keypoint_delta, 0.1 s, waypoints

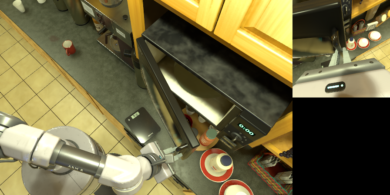R 67 747 112, 55 77 31, 49 0 -87, 14. Camera 1418, -5 92 40, 100 5 0

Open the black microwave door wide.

R460499492511500484496500507
